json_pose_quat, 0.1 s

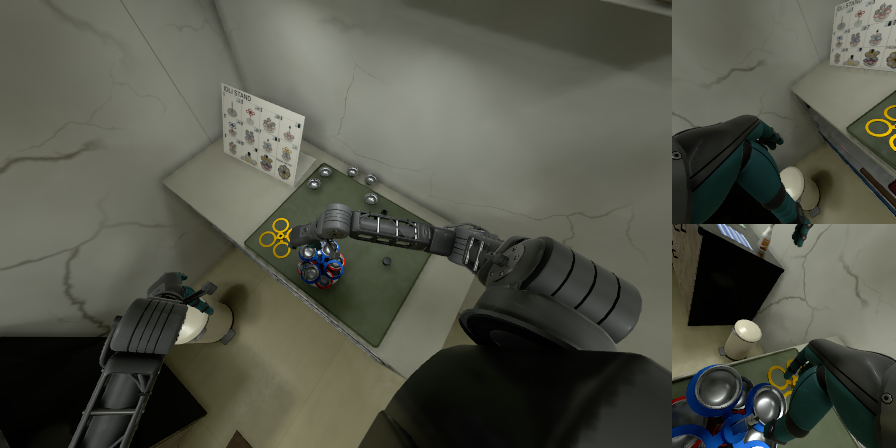R 452 -189 969, 4 -6 -100, 80 60 -1, 43, tips 15 7 124, 15 86 125, 7 43 74, -10 40 66. L 527 102 1107, 0 0 -100, -100 0 0, 96, tips 15 12 123, 21 -106 124, 4 -106 125, -13 -107 122. Base. Camera 201 -48 1673, 29 -35 -89, -76 -65 0
{"right": {"position": [0.452, -0.189, 0.969], "rotation": [0.030, 0.444, 0.895, -0.019], "gripper": 0.043, "thumb": [0.015, 0.007, 0.124], "index": [0.015, 0.086, 0.125], "middle": [0.007, 0.043, 0.074], "ring": [-0.010, 0.040, 0.066]}, "left": {"position": [0.527, 0.102, 1.107], "rotation": [0.000, -0.707, 0.707, 0.000], "gripper": 0.096, "thumb": [0.015, 0.012, 0.123], "index": [0.021, -0.106, 0.124], "middle": [0.004, -0.106, 0.125], "ring": [-0.013, -0.107, 0.122]}, "base": [0.000, 0.000, 0.000]}

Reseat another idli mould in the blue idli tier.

{"right": {"position": [0.452, -0.190, 0.958], "thumb": [0.015, 0.007, 0.125]}}
